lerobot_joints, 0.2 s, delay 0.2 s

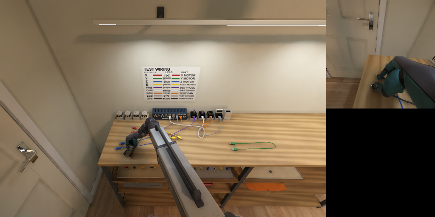R joints -3 77 134 48 -77 -52, 623 184 907, -40 30 -87, 60 80 0, 0, tips 15 37 122, 17 59 121, 6 35 83, -9 31 78, -18 32 69. Torso joints 714. Base. Camera 35 146 1704, 74 -23 -64, -30 -95 0
{"j1.pos": -2.5, "j2.pos": 76.8, "j3.pos": 134.1, "j4.pos": 47.6, "j5.pos": -76.8, "j6.pos": -52.0, "grip.pos": 0, "thumb_x.pos": 15.5, "thumb_y.pos": 37.0, "thumb_z.pos": 122.2, "index_x.pos": 16.6, "index_y.pos": 59.0, "index_z.pos": 121.4, "middle_x.pos": 6.4, "middle_y.pos": 34.6, "middle_z.pos": 83.3, "ring_x.pos": -8.6, "ring_y.pos": 31.3, "ring_z.pos": 78.0, "little_x.pos": -17.7, "little_y.pos": 31.8, "little_z.pos": 69.4, "t1.pos": 713.6, "forward.pos": 0.0, "left.pos": 0.0, "turn_left.pos": 0.0}

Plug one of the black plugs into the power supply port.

{"j1.pos": -1.4, "j2.pos": 77.4, "j3.pos": 163.6, "j4.pos": 47.0, "j5.pos": -80.2, "j6.pos": -54.5, "grip.pos": 12, "thumb_x.pos": 14.7, "thumb_y.pos": 26.4, "thumb_z.pos": 122.1, "index_x.pos": 15.0, "index_y.pos": 69.3, "index_z.pos": 122.9, "middle_x.pos": 6.4, "middle_y.pos": 36.6, "middle_z.pos": 87.3, "ring_x.pos": -8.6, "ring_y.pos": 30.9, "ring_z.pos": 76.8, "little_x.pos": -17.7, "little_y.pos": 32.1, "little_z.pos": 70.6, "t1.pos": 713.6, "forward.pos": 0.0, "left.pos": 0.0, "turn_left.pos": 0.0}
